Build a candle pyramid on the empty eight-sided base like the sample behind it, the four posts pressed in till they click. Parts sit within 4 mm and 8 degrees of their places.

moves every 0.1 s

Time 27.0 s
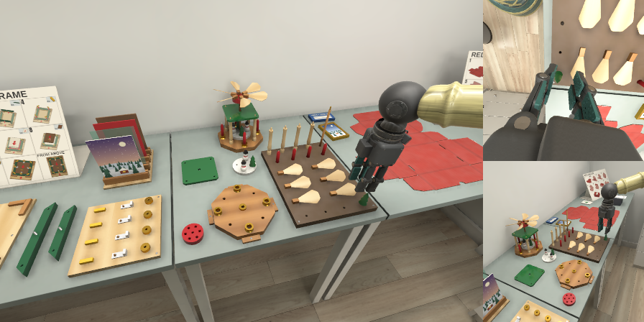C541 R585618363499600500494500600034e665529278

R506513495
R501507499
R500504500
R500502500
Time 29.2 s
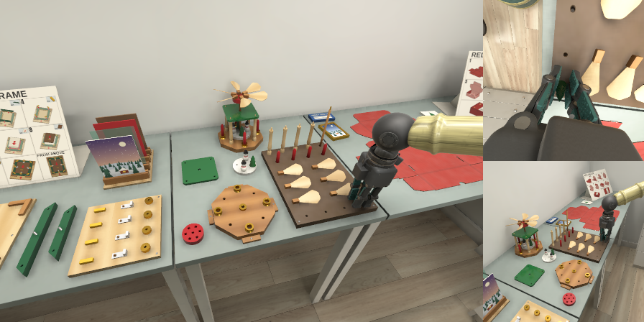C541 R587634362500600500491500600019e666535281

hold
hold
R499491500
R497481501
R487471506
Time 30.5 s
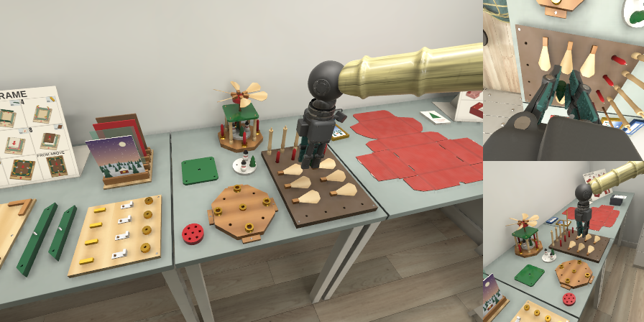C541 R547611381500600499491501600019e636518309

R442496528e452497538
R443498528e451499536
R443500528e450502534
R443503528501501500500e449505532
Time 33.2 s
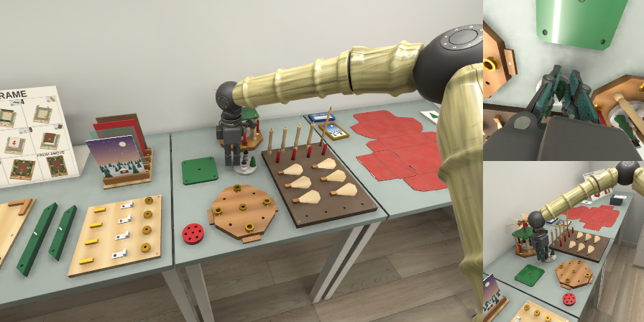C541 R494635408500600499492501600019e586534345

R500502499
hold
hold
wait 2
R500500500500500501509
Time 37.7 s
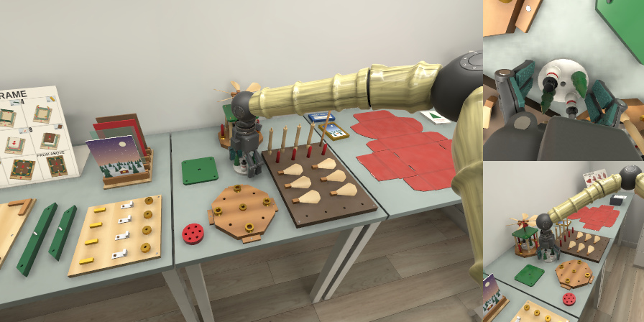C541 R505642407500600499443501582102e597542344

hold
hold
hold
hold
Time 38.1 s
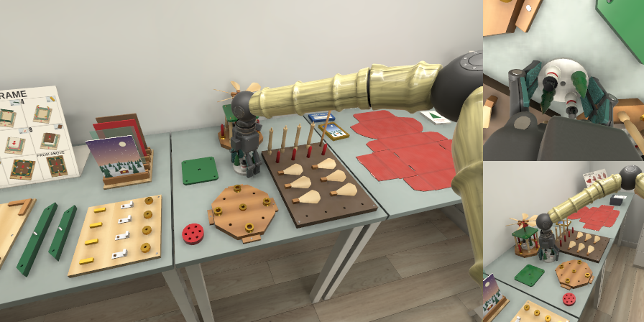C541 R505642407500600499443501582084e597542344

R499500499500500500496
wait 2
R500500500
hold
R500499500
R500490498500502500500
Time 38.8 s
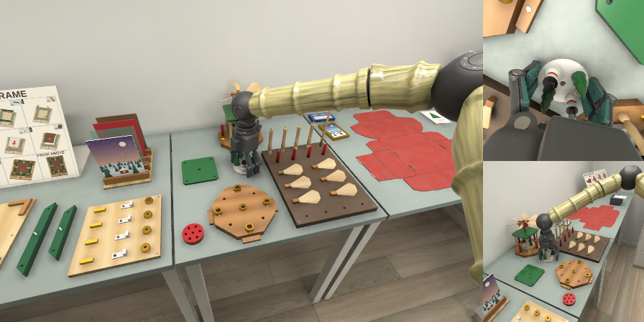C541 R505642407500600499443501582084e597542344

R500479493500505500500e504486494
R499471478501515500500e508477489
R498469463501526500500e510468484
R497474452500535500500e508464482
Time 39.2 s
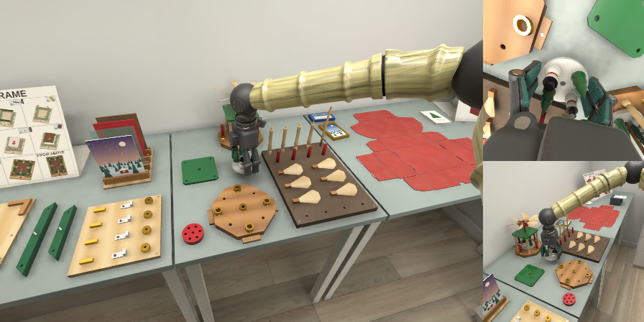C541 R504631398500600500462500593084e600532339

R497482445499539500500e506462480
R497491442499541500500e502463480
R498497442499542500500e499465481
R498504445499540500500e495469484
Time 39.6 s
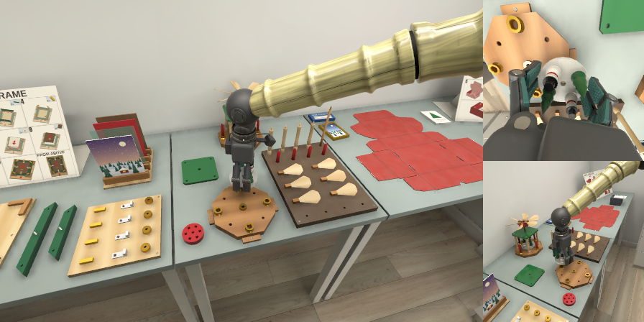C541 R503626374500600501521499598084e602515331

R498509452499535500500e492476488
R499514467499524500500e491486495
R499515481499514500500
R499512492499506500500
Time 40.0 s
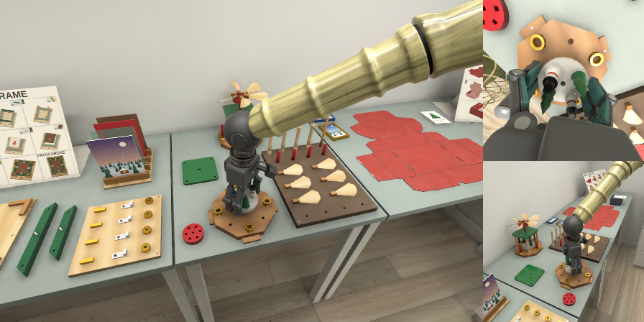C541 R502632359500600500556500583084e598508328

R500507498499502500500
R501503499
R500502500
hold
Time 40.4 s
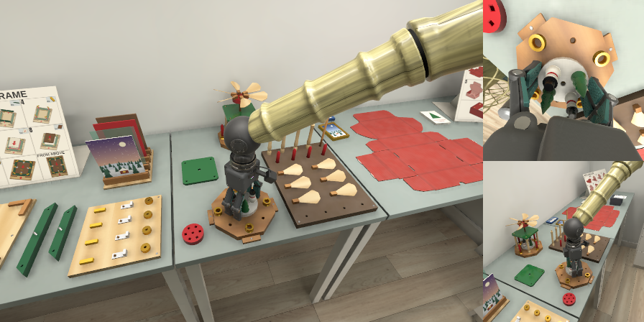C541 R502634359500600499558500582084e597509329

hold
hold
R500503499
R500505499500500501500
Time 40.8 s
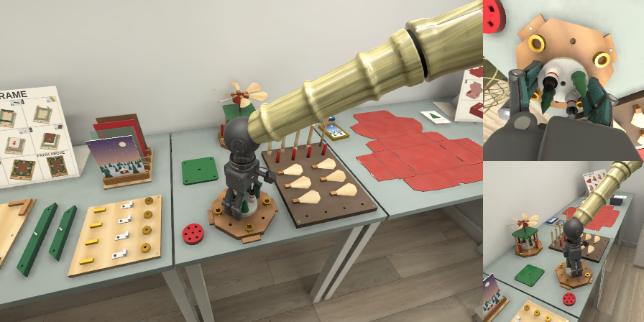C541 R502634359500600499558500582084e597509329

R500505500
hold
R500501500
hold
hold
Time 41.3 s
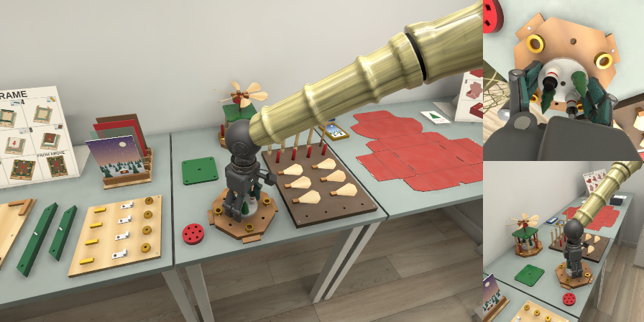C541 R502636359500600499558501582084e597510329

R500501499500500500510
R500501499500500500509
hold
hold
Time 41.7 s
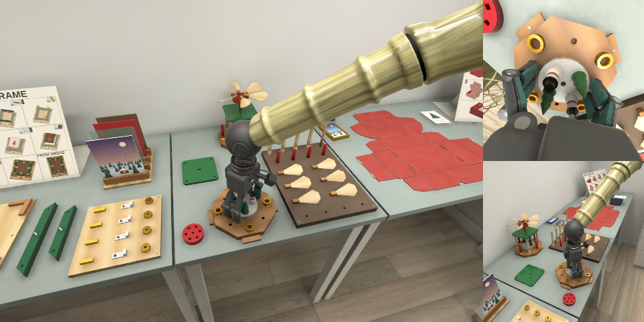C541 R503636358499600499558501582093e597510329

R500494500
R500485500e506495494
R500473500e509490489
R500460500e511485484
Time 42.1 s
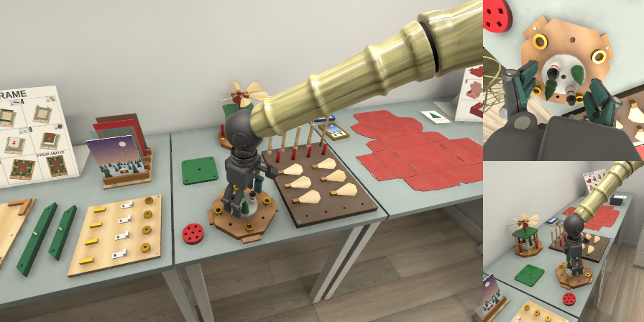C541 R503627358499600499558501582093e599507327

R504453505500500500460e515483481
R513452514500499500460e521487481
R523456525500498500460e526494482
R533462534500498500460e528501485
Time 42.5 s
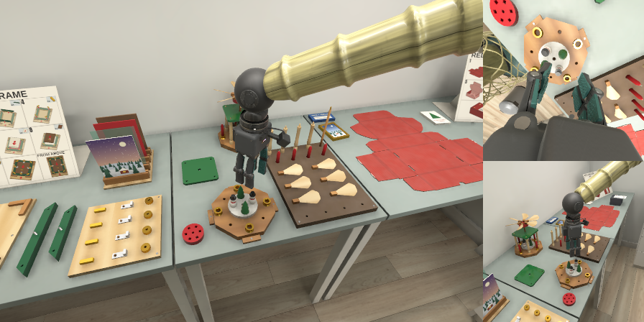C541 R510608366499600500556501583048e608502318

R538468540500498500470e527505488
R540472543500497499500e523507491
R541476545500497499500e519509494
R542479546500497499500e516510497
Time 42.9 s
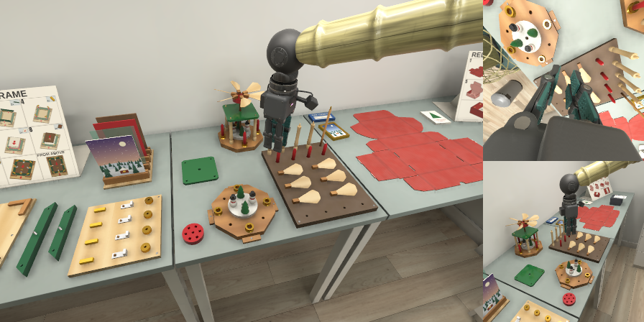C541 R527596385499600499553501585022e618505314

R543481546500497499500e514510499
R543483546501497499500e511511501
R543486546501497499500
R543488547501497500500
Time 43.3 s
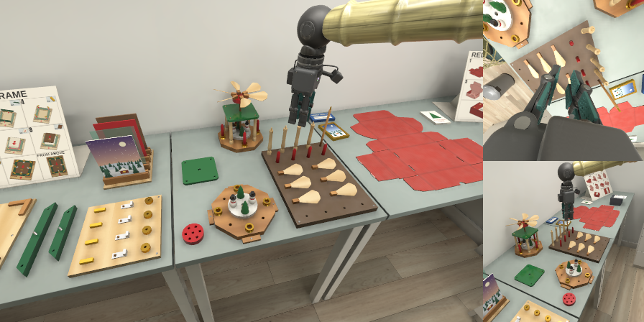C541 R546589404499600499549501587022e623510314

R543490547501497500500e502513508
R544492547501497499500e499516512
R543497547501497499500e497517514
R542501546501497499500e494518517
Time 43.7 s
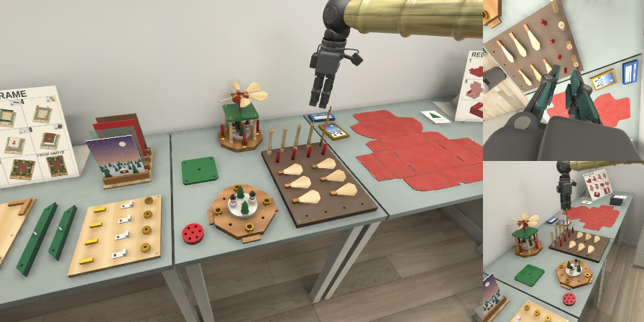C541 R565586424499600499544501590022e624517319

R535507539501497499500e493517516
R524513528e494515513
R513514516e497511508
R505511506
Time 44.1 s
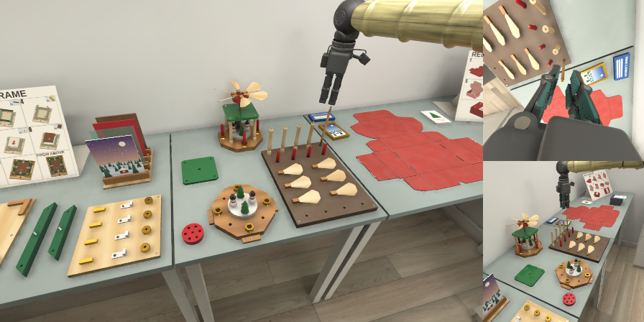C541 R575590435499600499543501590022e622523324

R500507501
R499504500
hold
R499501500
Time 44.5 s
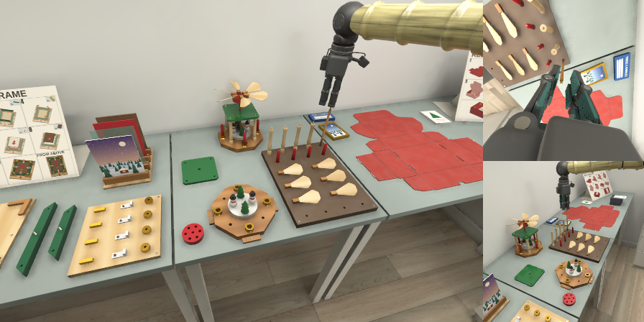C541 R575592435499600500543500590022e622524324

hold
hold
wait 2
R500510500499499499500
R499519500
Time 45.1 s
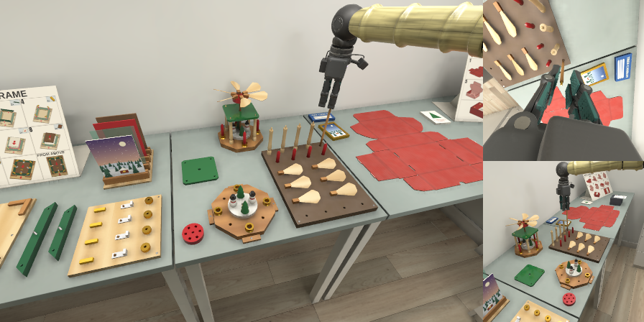C541 R575595435500600499542501591022e622524325

R499523500
R500519500
R500513500
R500508500e503506501
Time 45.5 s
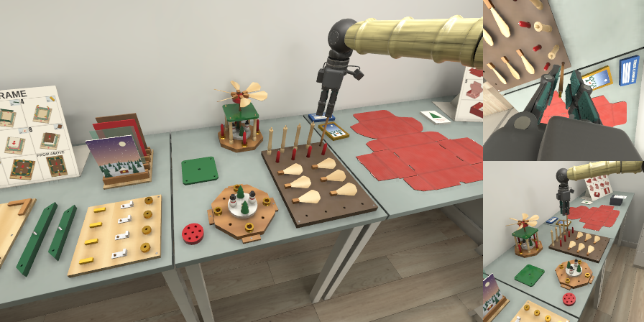C541 R575602435500600499542501591022e622527326

R500504500
R500502499
R499500499
R499500500500500500485
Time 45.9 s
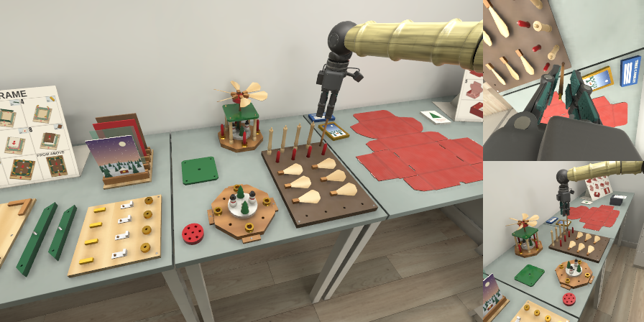C541 R575603435500600499542501591022e623528326

hold
hold
hold
hold
hold
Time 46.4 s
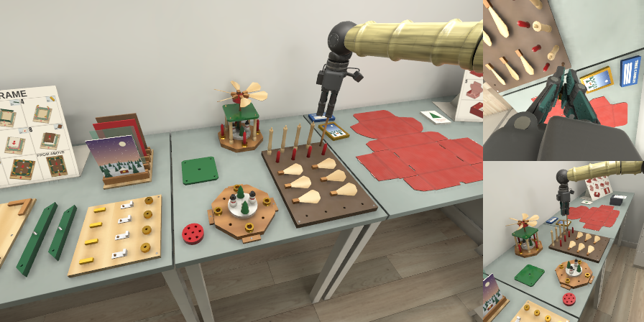C541 R575603435500600499542501591007e623528326

R499492499500500500497
R499483499
R496473496
R490469490e499485493
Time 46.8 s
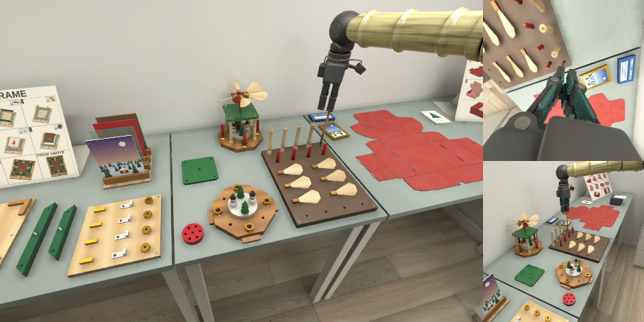C541 R574595434500600499542501591007e622525325

R478465479e501480488
R467466468e501475485
R460469461e500474484
R456475458e499476484
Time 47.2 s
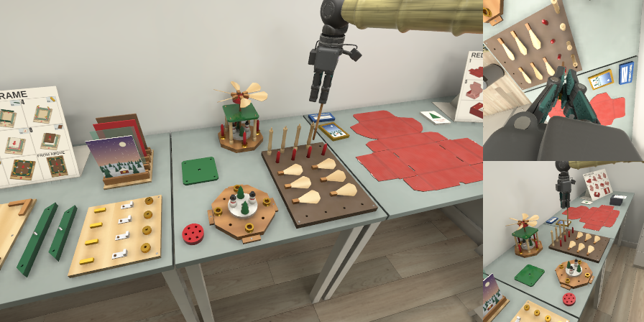C541 R560582420500600500542500591007e622515319

R455481457e497478486
R455484457e495479487
R454487455e493480489
R453490455e491481491
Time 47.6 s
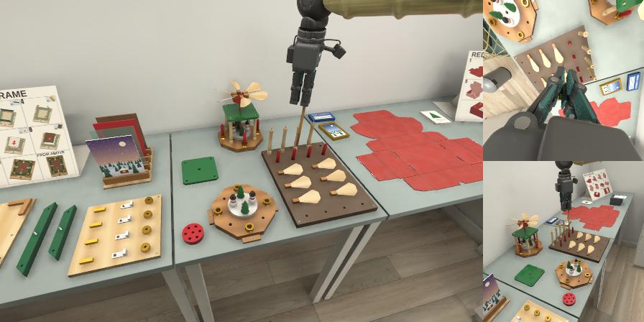C541 R540575401501600500542500591007e620506313

R453493455e489482493
R453496455499501500500e487483494
R453499454e485484495
R452503454e483485497
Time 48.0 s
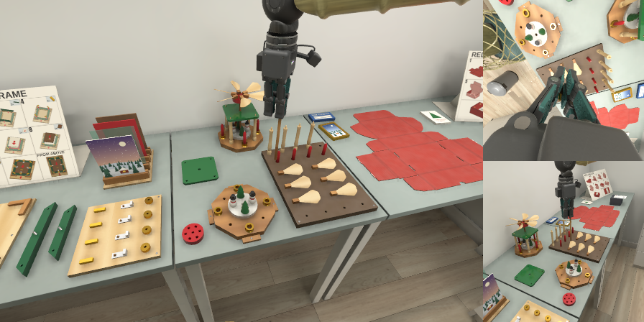C541 R520574382501600500543500590007e615498310

R453508455e481486500
R455515457e480489503
R459525461e479494507
R466534468e480499510
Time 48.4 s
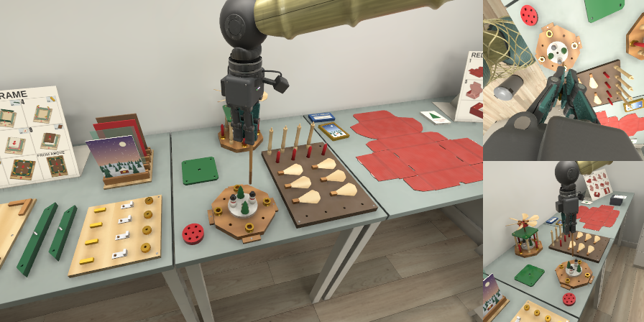C541 R502582364501600499543500591007e606493311

R480534480e486503511
R491529492500500501500e493506510
R498519498e499506507
R500512499
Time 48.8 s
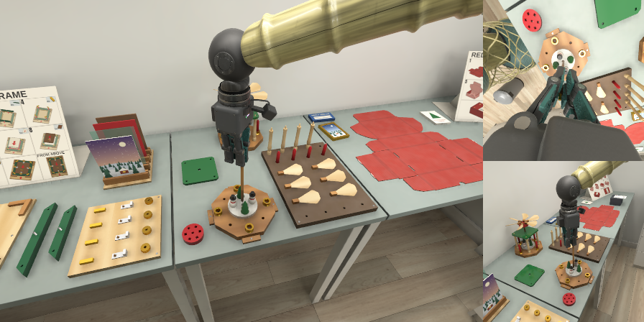C541 R498593360501600500543500590007e601494315

R499505500
R499502500
R500501500
hold
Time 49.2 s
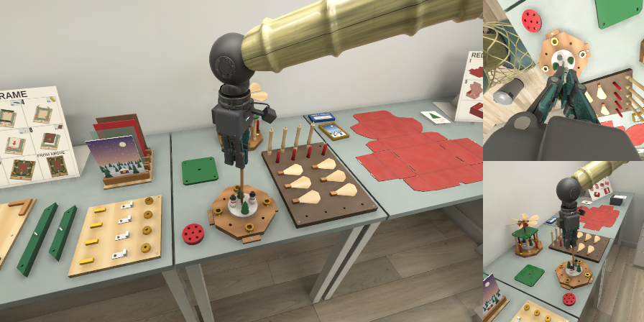C541 R498594360501600499543500590007e601495315

hold
hold
R502503499
R503507499499500500500
R502508499
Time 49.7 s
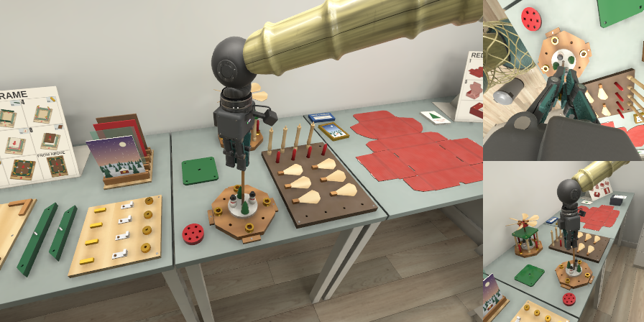C541 R499596360501600499543501590007e602495316

R501508500
R500508500
R500508500
R500509500
